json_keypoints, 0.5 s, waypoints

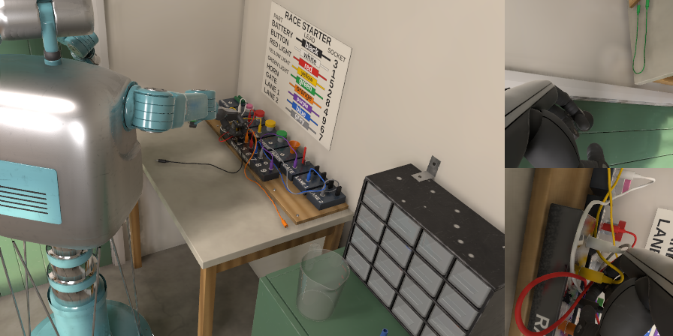R 598 -398 58, -38 -75 -55, 89 -46 2, 0, tips 16 36 105, 18 57 109, 6 45 62. L 382 103 295, 4 50 -87, -99 10 1, 12, tips 18 -28 107, 17 -66 108, 7 -44 74. Base. Camera -930 -582 994, 81 7 -58, 15 -98 9
{"right": {"points": [643.4, -308.2, 123.6, 589.3, -393.2, 57.7, 607.1, -402.4, 58.0], "thumb": [15.9, 36.2, 105.3], "index": [18.5, 56.7, 108.6], "middle": [6.4, 44.8, 62.2]}, "left": {"points": [376.4, 43.6, 399.3, 365.8, 105.0, 295.5, 397.6, 101.7, 295.2], "thumb": [17.7, -27.9, 106.7], "index": [17.3, -66.2, 107.6], "middle": [6.6, -43.6, 74.4]}, "base": [0.0, 0.0, 0.000]}

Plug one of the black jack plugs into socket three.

{"right": {"points": [642.4, -308.3, 115.0, 586.6, -393.6, 50.9, 604.4, -402.8, 50.8], "thumb": [19.1, 50.4, 97.4], "index": [21.5, 41.0, 98.6], "middle": [6.4, 44.8, 62.7]}, "left": {"points": [377.8, 42.5, 399.0, 366.8, 104.0, 295.3, 399.1, 100.7, 295.0], "thumb": [17.5, -27.6, 106.8], "index": [17.1, -66.0, 107.6], "middle": [6.2, -43.7, 74.8]}, "base": [0.0, -0.1, 0.000]}
